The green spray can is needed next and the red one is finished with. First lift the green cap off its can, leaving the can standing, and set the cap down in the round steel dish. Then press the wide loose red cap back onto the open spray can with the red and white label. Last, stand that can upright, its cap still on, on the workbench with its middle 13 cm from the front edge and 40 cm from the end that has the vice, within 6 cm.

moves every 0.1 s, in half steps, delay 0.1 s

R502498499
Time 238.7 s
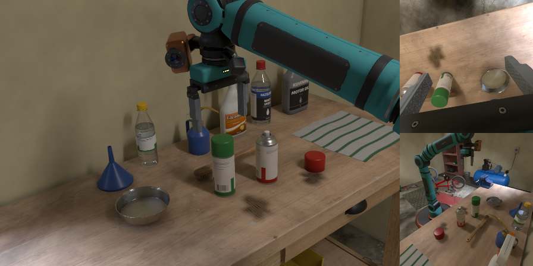C525 R508592464500600500419500441110

R507510514506500504500
R513528540519500511495
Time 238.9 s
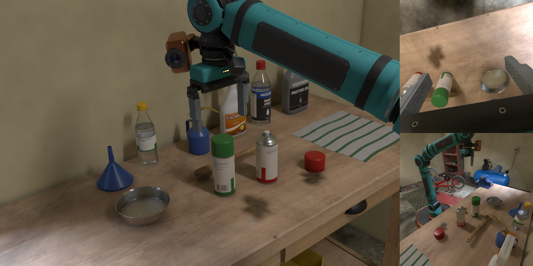C525 R507592464500600500419500441110

R520548568530498516500
R525558586537498522497
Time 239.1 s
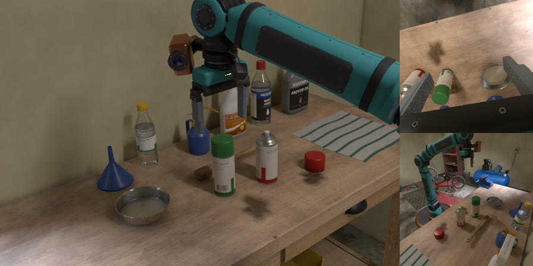C525 R508595468497600506419501441105

R525564595540498523500
R526564598543498523497
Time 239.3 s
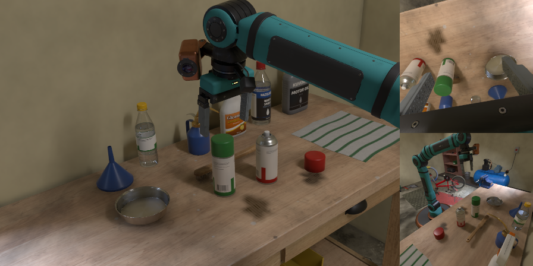C525 R510600476490598516419502441102

R526562598543498523500
R528562598543498523497
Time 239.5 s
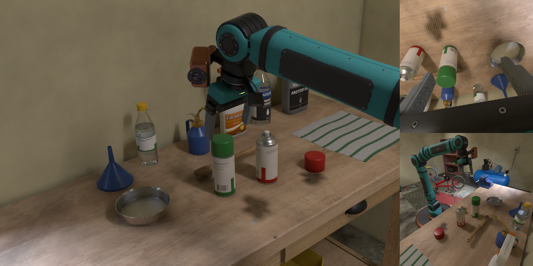C525 R512606485484595528420504441099

R527562596544498525500
R526562594544498525500
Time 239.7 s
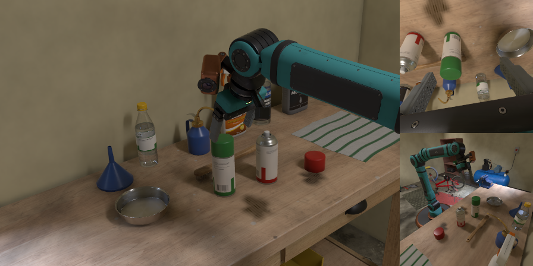C525 R514612493477589539420505441096

R526556588542498522500
R524550580537500520500
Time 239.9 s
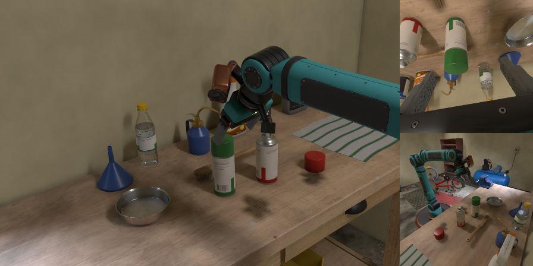C525 R516617502470581550420506441096

R518536558528500515500
R511518532516500510497
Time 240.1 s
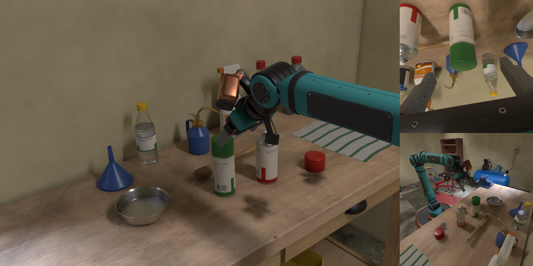C525 R518622509466574558419508442096

R505504511508500503497
hold
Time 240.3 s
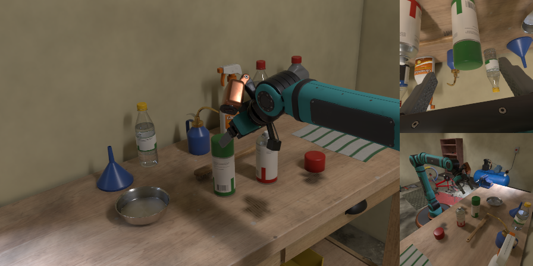C525 R519623511463571561419508442093

hold
hold
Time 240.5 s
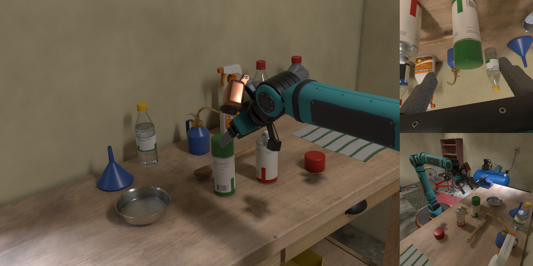C525 R519623511464570561419509442093

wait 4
R503496496
hold
hold
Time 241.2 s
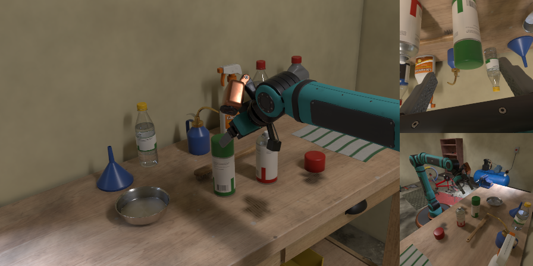C525 R519623511464570561419509442093

hold
R498502501
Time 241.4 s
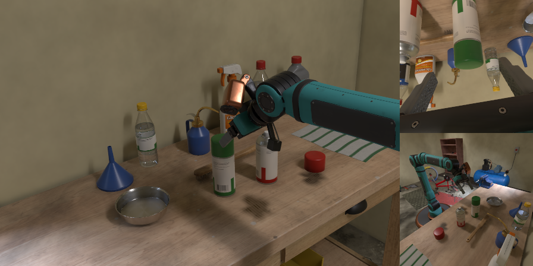C525 R519623511464570561419509442093

R492516511
R485536523
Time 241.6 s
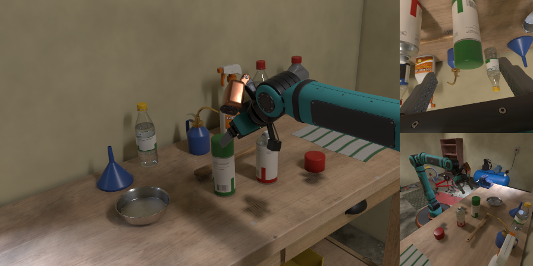C525 R519623511464570561419509442093

R476558537
R471570545498500501497
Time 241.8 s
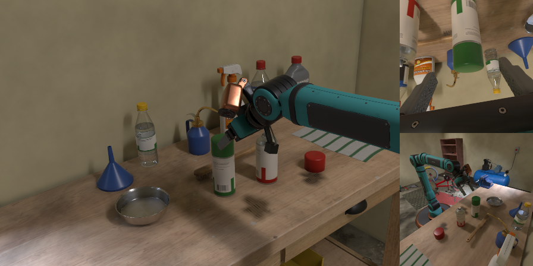C525 R517627514464570561419509442093

R470568548
R471560545
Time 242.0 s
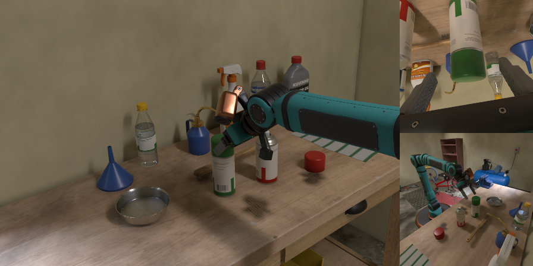C525 R515634518464571561419509442090

R477546536
R484532526
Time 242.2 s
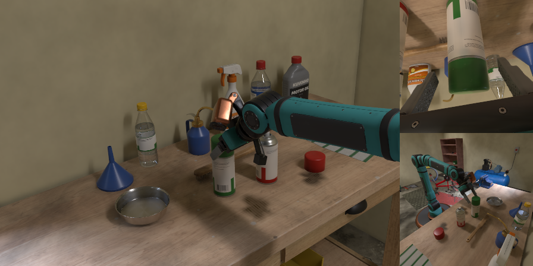C525 R512639522464571561419508442090

R492518515
hold
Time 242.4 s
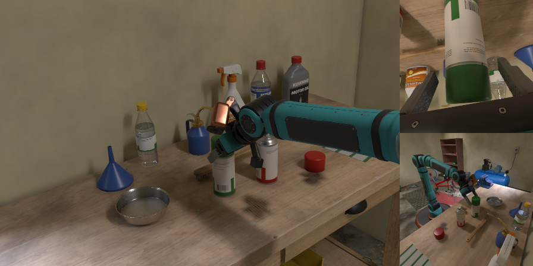C525 R510642525464571561419508442090

hold
R504496498502500499489
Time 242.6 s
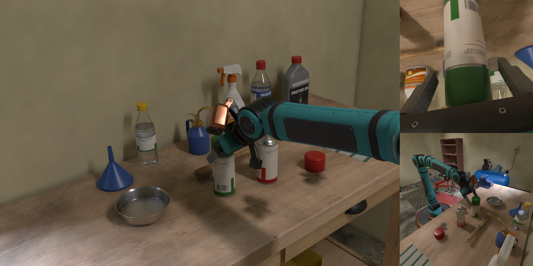C525 R510643525464571561419508442090

hold
hold
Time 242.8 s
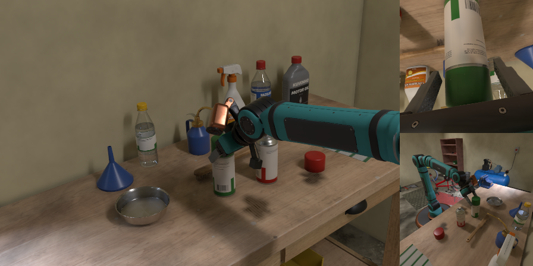C525 R510643525464571561419509442079

R501498497
R501498497500500500480
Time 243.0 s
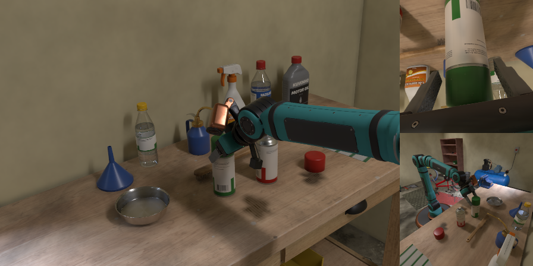C525 R510643525464570561419509442079

hold
hold
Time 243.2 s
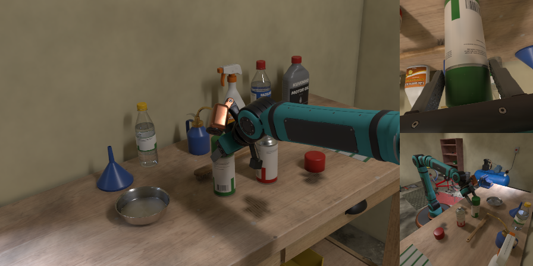C525 R510643525464570561419509442066

hold
R502498499500500500500
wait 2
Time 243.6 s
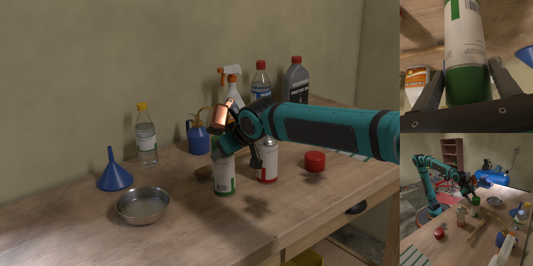C525 R510643525464571561419509442066

hold
hold
hold
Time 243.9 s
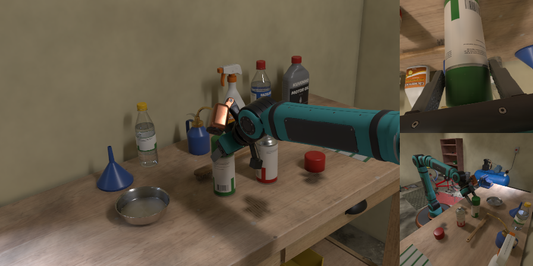C525 R510643525464571561419508442066

R499498498500500500504
hold
hold
R502498499
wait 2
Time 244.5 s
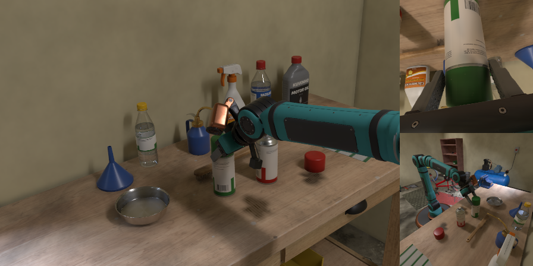C525 R510642525464571561419508442066

hold
hold
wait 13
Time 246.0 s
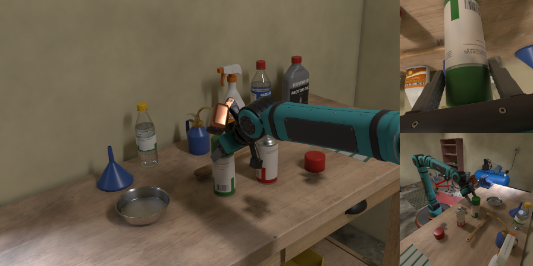C525 R510642525464571561419508442065

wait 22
R501502497
R502506499503500496500
R502506499511500486500
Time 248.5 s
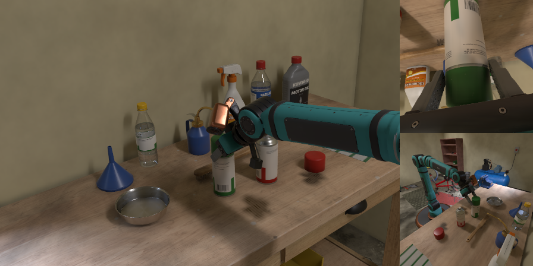C525 R510643525464570561419508442065

R503506501517500476500
R503506501516500474500
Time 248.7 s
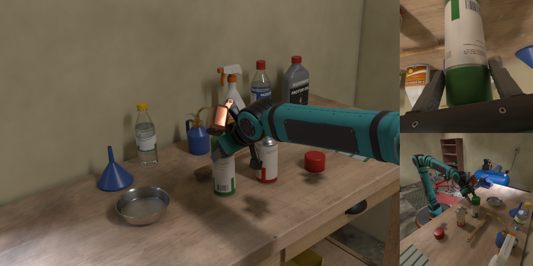C525 R510642525465569563419512442065

hold
hold
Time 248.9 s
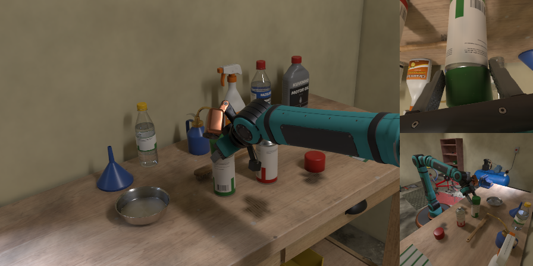C525 R510642525469568566420520443065

hold
hold
R504508503501500493517
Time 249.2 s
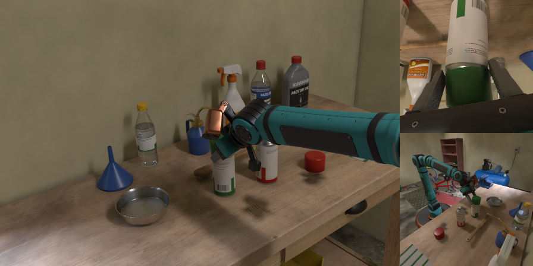C525 R510642525470568567420521443065

R504506503499500494500
R499502507488502495500
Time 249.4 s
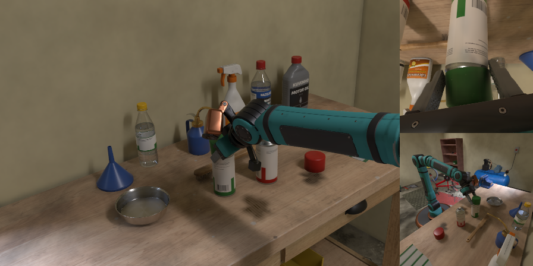C525 R510642525470569567421521443076

R495488509475502499500
R490482512466502503500
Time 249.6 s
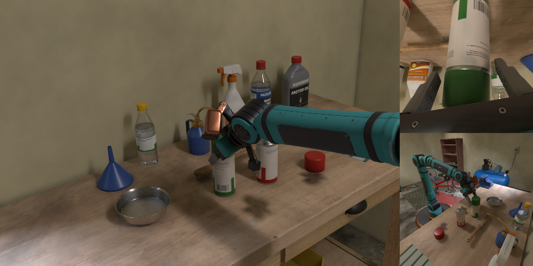C525 R510643526472571564420520443082

R488482512462502503500
R489482510462502505500
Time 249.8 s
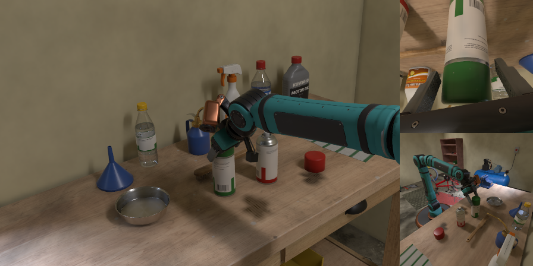C525 R509642527471578556420513441082

R489484510464502504503
R494488505477502503500
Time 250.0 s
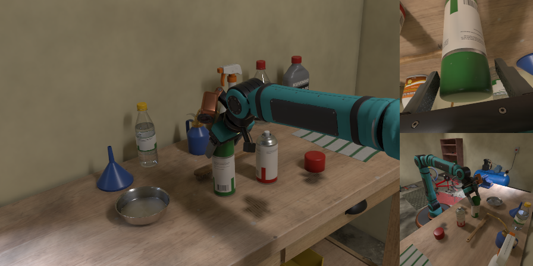C525 R508640528471583547419505441082

hold
hold
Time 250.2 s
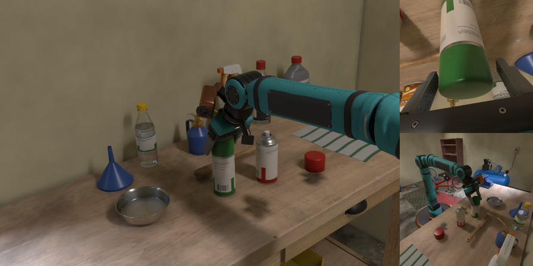C525 R507640529470586541419500441085

R501496497500500500493
hold
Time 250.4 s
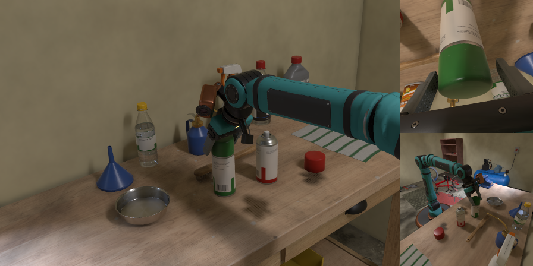C525 R507639529471586541419500441085

hold
hold
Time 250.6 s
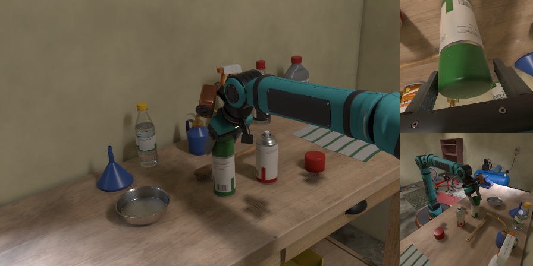C525 R507639529471587541419500441078

R502498499500500500460
R502498499500500500460
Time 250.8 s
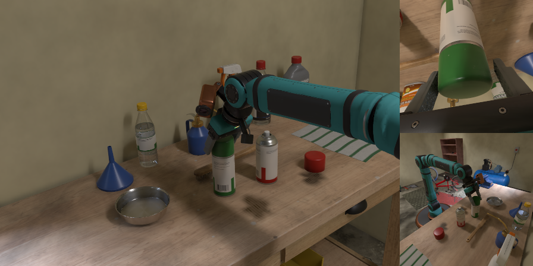C525 R507639529471587541419500441068

R502498499500500500490
R501498497501500502490
R501494497501500502490
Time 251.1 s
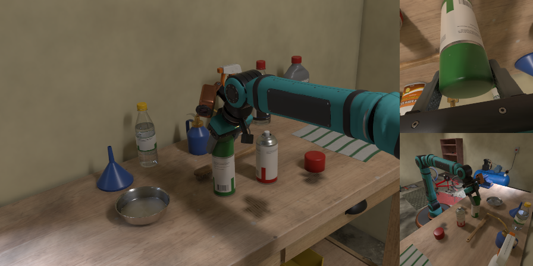C525 R507639529471587541419500441065

R501474497
R502452499
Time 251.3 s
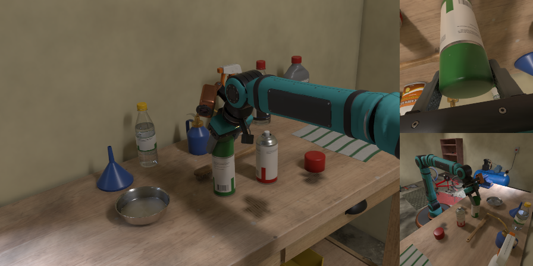C525 R507639529470586541419500441065

R502434499
R502434499
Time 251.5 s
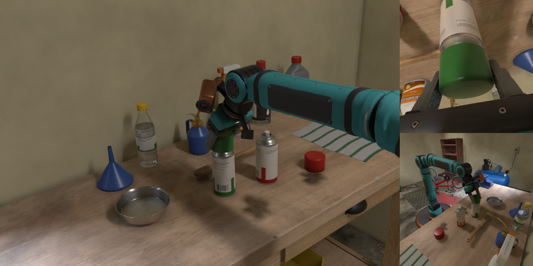C525 R507635529470586541419500441065

R500452500
hold
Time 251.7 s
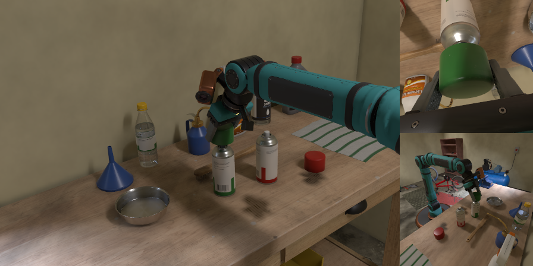C525 R507629529470586541419500441065

hold
R501498497
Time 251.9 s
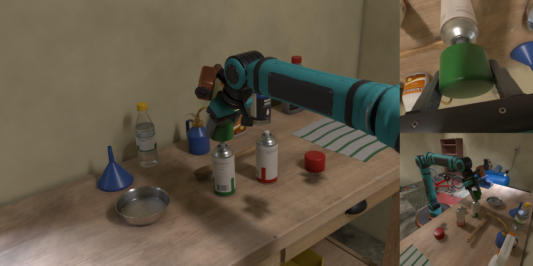C525 R507627529470586541419500441065

hold
hold
hold
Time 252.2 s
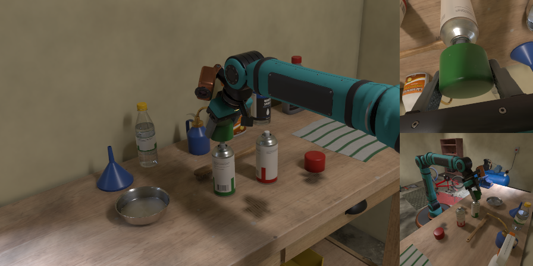C525 R507627529470586541419500441065

R475488486500496500500
R444480472500492500500
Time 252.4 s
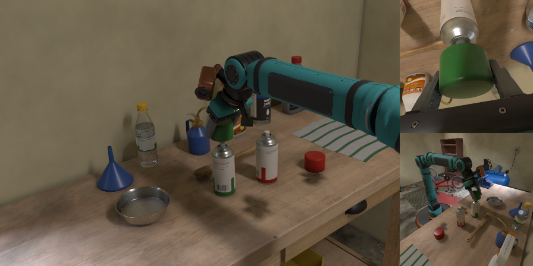C525 R507627529470586541419500441065

R408480454500488500500
R388488446500486500500
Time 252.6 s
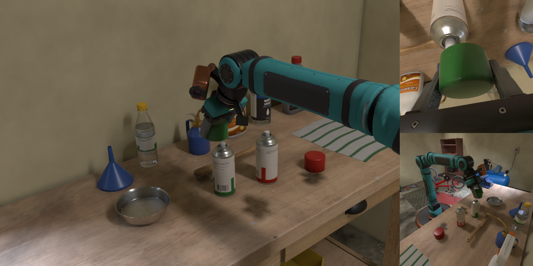C525 R502625526469586540421500439065

R379494440500484500500
R376500439500484500500
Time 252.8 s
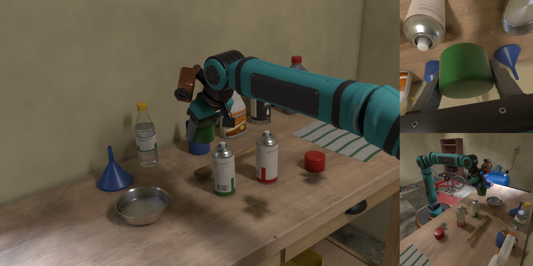C525 R491625521468586539423500436065

R379518441498484501500
R386536445499484503500
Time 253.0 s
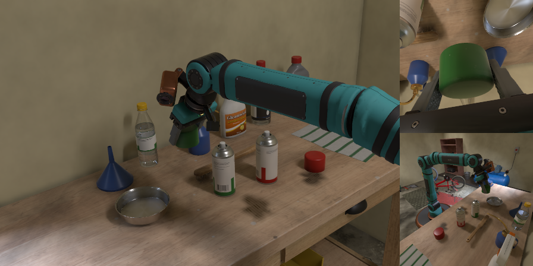C525 R481625516467587537426501432065

R397564450499484503500
R411586455501484502500
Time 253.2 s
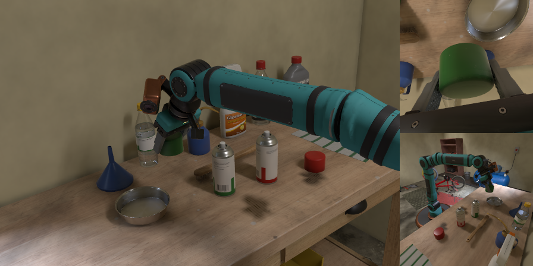C525 R470629511465587535430500429065

R425604461500484500500
R439608468498486501500
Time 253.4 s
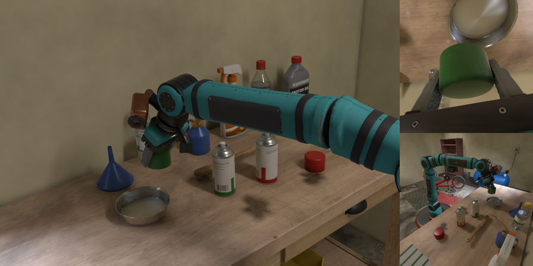C525 R462637507463586534433500426065

R453600477498488501500
R465582479499490503500
